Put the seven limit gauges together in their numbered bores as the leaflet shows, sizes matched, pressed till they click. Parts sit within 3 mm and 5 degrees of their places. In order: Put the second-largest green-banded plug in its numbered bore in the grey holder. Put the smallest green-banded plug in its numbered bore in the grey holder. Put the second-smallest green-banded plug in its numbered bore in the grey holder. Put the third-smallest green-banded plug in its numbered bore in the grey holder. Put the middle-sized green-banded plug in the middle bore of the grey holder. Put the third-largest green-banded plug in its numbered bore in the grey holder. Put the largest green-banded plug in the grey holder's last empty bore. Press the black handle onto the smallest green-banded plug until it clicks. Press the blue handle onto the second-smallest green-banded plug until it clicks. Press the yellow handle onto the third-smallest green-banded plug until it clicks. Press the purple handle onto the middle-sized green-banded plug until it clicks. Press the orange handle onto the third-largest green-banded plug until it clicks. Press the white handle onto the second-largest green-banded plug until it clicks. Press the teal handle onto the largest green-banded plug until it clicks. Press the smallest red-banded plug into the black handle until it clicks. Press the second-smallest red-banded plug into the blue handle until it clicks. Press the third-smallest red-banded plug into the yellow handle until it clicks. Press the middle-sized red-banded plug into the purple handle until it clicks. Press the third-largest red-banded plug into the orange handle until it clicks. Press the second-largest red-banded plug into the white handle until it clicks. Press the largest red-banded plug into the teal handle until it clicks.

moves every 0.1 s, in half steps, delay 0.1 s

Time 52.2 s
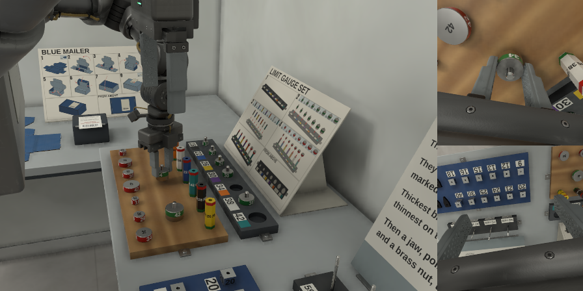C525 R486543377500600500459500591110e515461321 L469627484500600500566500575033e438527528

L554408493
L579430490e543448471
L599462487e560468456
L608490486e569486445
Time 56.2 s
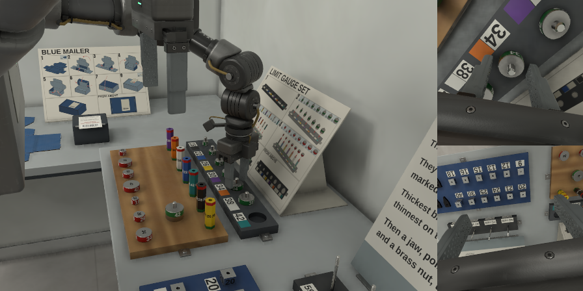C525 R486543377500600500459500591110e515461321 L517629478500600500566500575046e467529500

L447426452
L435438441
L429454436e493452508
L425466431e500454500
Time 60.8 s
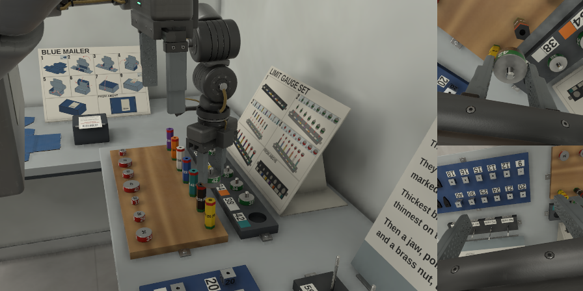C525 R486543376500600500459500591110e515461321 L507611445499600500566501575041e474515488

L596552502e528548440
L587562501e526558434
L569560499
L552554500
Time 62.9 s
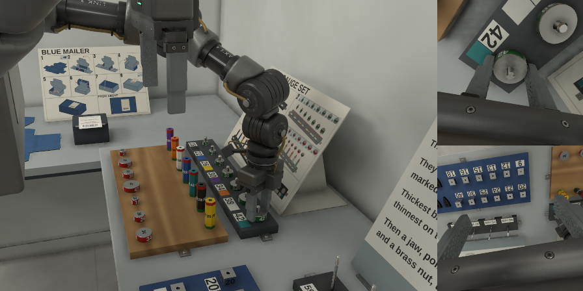C525 R486543377500600500459500591110e515461321 L529635446500600500566500575041e480535468

hold
hold
L499502498500500500513
hold
hold
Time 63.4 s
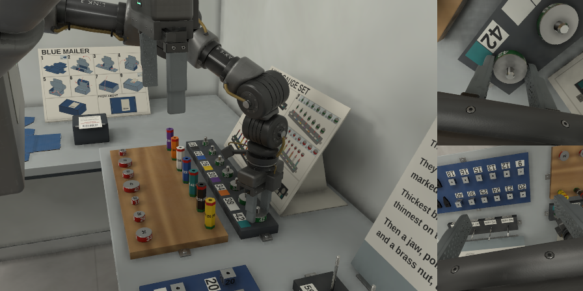C525 R486543376500600500459500591110e515461321 L529635445500600500566500575052e480535468

hold
hold
hold
L498478501500492500500
L494454502500484500500
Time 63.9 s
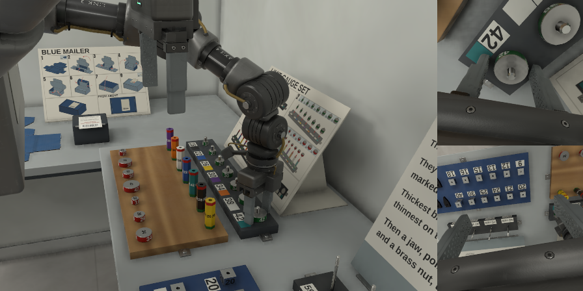C525 R486543376500600500459500591110e515461321 L529634445500600500565500576054e480535468

L476432508500476500500
L454428511500472500480
L433432517500468500500e473448582
L417446518500468500500
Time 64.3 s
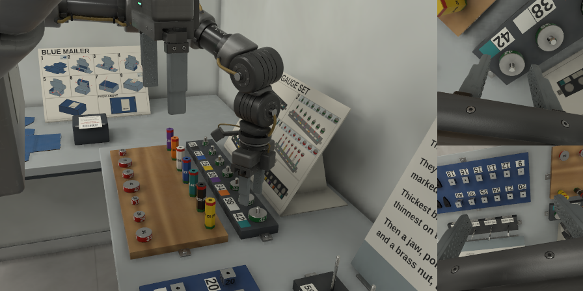C525 R486543376500600500459500591110e515461321 L521620447501600500549499587036e477525481

L406462521498468501500
Re500498500 L405474522498468501500e465472570
L415490520500472503500e471476556
L429502515500476503500e477490539
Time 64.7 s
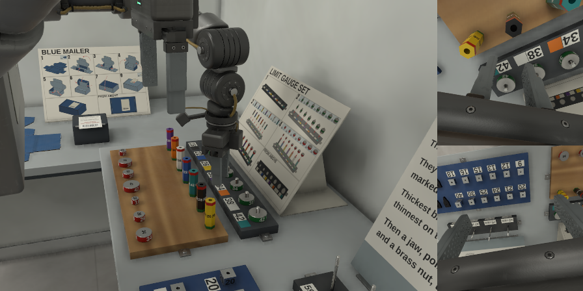C525 R486543377500600500459500591110e515461321 L503614451501600500529499596034e470519496

L453514510500482503500e484510526
L475518506501486502500
L490512503
hold
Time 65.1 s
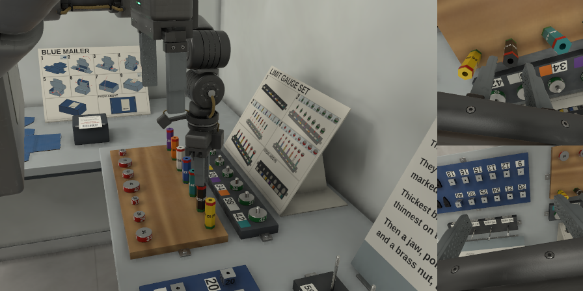C525 R486543377500600500459500591110e515461321 L496617453501600501519499598034e468521499

hold
hold
L500508500
L500516500
L500530500
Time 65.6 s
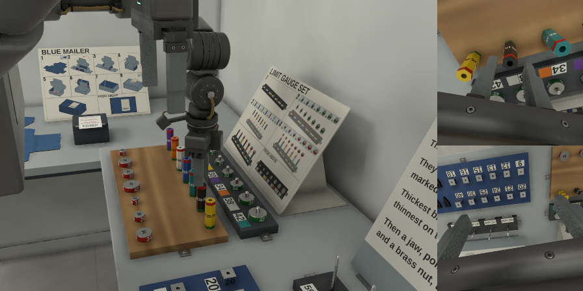C525 R486543376500600500459500591110e515461321 L496618453500600501519499598034e468523499

L500538500
L500540500
L500530500
L499518498
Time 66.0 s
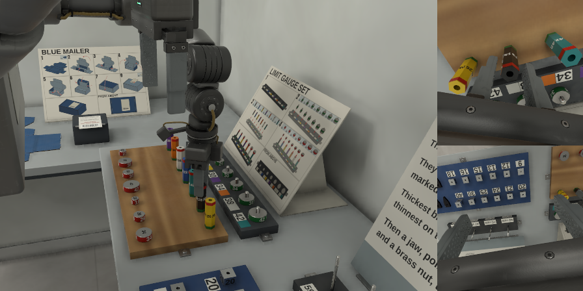C525 R486543377500600500459500591110e515461321 L496625453500600501519499598034e468528498

L500510500
hold
hold
hold
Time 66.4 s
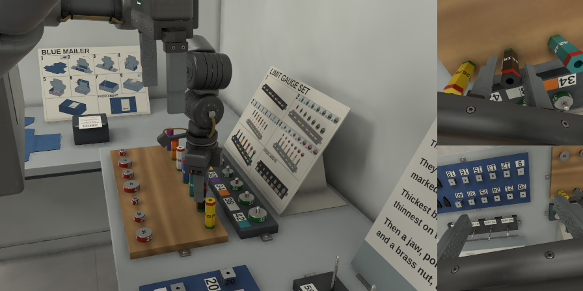C525 R486543376500600500459500591110e515461321 L496627453500600501519499598034e468529498

L500500500498500501466
hold
hold
hold
hold
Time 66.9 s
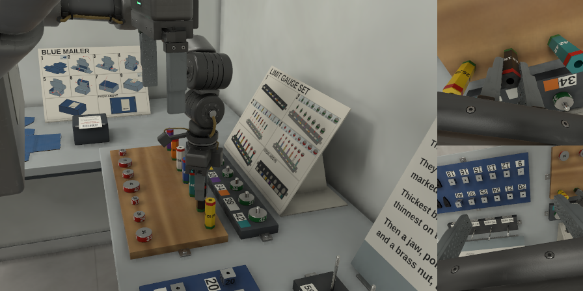C525 R486543377500600500459500591110e515461321 L496627453500600500519500598020e468529498

hold
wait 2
L499476498500504500500
L500448503500506500500
L500420517500510500500e490434520
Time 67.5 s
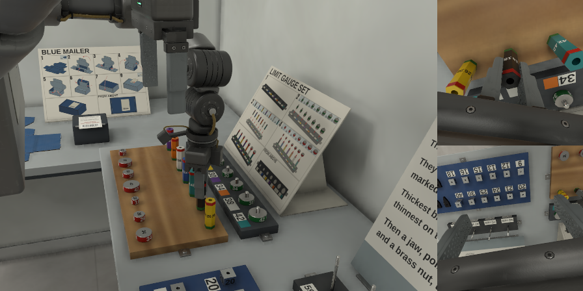C525 R486543377500600500459500591110e515461321 L496623453500600500522500598020e468526499

L499410536500514500500
L498418566500516500500
L498438588500514500500
L499456604500514500500
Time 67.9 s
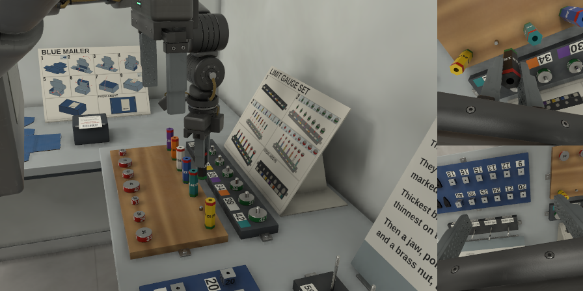C525 R486543376500600500459500591110e515461321 L496607465500600500531500595020e461513508

L500472612500516500500
L499486614500516500500e445480550
L498494613500514500500
L500500612500514500500
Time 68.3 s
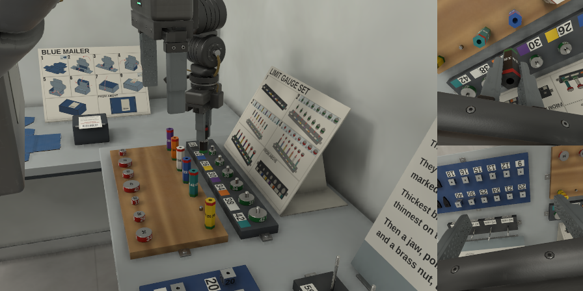C525 R486543377500600500459500591110e515461321 L496603488500600499542500591020e449509519

L498506613501516502500
L499512614503516500500
L501516613502516499500e471502521
L500520612502514499500
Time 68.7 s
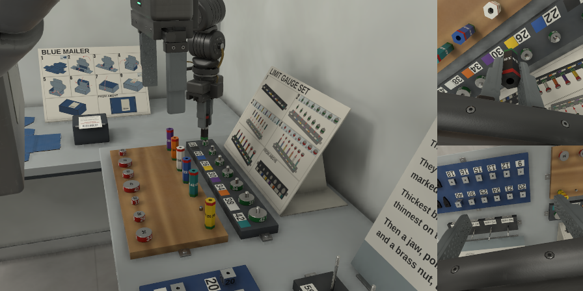C525 R486543377500600500459500591110e515461321 L496605511500600499551501586020e442510524

L500522612502514499500
L500528609502516499500
L499534607502516499500
L500536592502514499500e506536501
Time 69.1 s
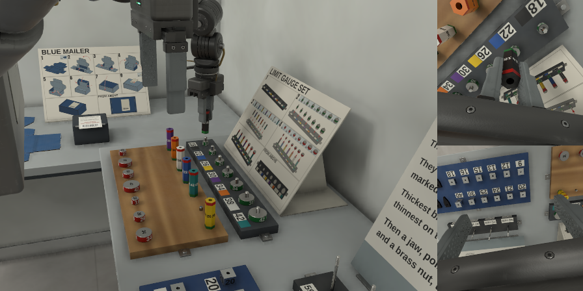C525 R486543376500600500459500591110e515461321 L495611534500600500560500580020e440514526

L499534570500512500500e512536496
L500528544500508500500e511534492
L502522523502506499500e505526494
L500512507
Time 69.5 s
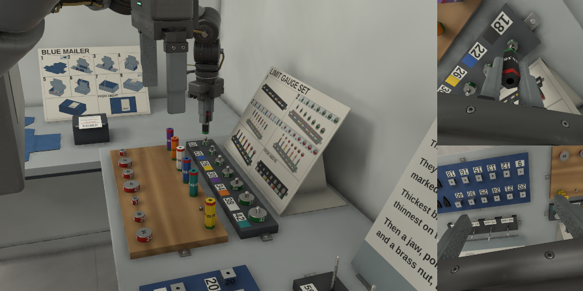C525 R486543377500600500459500591110e515461321 L495617545500600499565500576020e442521525

hold
hold
L500500500
hold
L500504500
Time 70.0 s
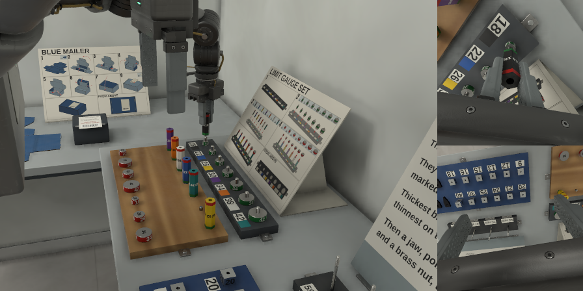C525 R486543377500600500459500591110e515461321 L495617545501600500566500575020e442521525

L500508500
L500512500
L500512500
L499516498
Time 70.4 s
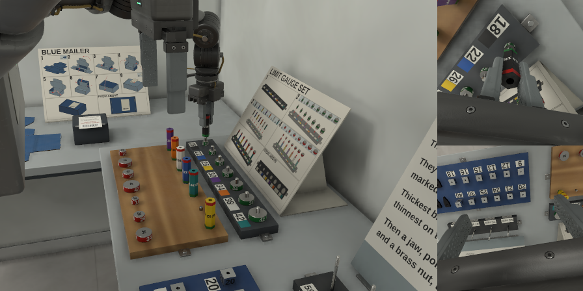C525 R486543377500600500459500591110e515461321 L495619545501600500566500575020e443523525

L499520498
L500520500
L500518500
L500516500
